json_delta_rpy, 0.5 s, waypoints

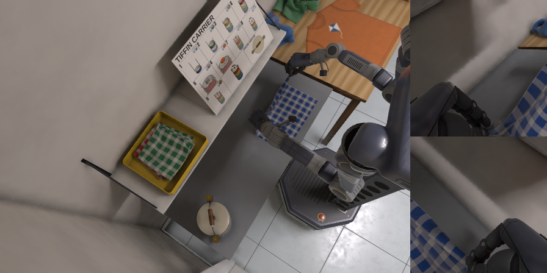R 451 -211 139, 20 17 -97, 90 35 25, 0, tips 17 41 125, 25 46 124, 8 52 125, -10 43 56, -22 42 51. L 455 72 139, 18 -22 -96, -90 35 -25, 0, tips 14 -40 125, 24 -51 126, 6 -52 126, -10 -43 56, -22 -41 51. Base. Camera 205 588 1484, 29 -21 -93, -82 -56 -13

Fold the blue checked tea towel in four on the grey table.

{"right": {"position": {"x": -47.1, "y": 5.6, "z": -23.5}, "rotation": {"roll": 0.8, "pitch": -1.7, "yaw": -2.9}, "thumb": {"thumb_x": 0.5, "thumb_y": 23.5, "thumb_z": -9.8}, "index": {"index_x": -4.8, "index_y": -9.5, "index_z": -4.8}, "middle": {"middle_x": -2.3, "middle_y": -11.2, "middle_z": -5.9}, "ring": {"ring_x": -0.2, "ring_y": 0.3, "ring_z": -0.1}, "little": {"little_x": 0.4, "little_y": 0.0, "little_z": -0.1}}, "left": {"position": {"x": -41.6, "y": 6.5, "z": -24.4}, "rotation": {"roll": -0.8, "pitch": -1.9, "yaw": -0.5}, "thumb": {"thumb_x": 2.9, "thumb_y": -26.0, "thumb_z": -10.7}, "index": {"index_x": -3.8, "index_y": 11.6, "index_z": -4.9}, "middle": {"middle_x": -1.3, "middle_y": 13.4, "middle_z": -7.2}, "ring": {"ring_x": -0.4, "ring_y": 0.4, "ring_z": 0.1}, "little": {"little_x": 0.4, "little_y": 0.0, "little_z": -0.1}}, "base": {"forward": 0.0, "left": -0.1, "turn_left": 0.0}}
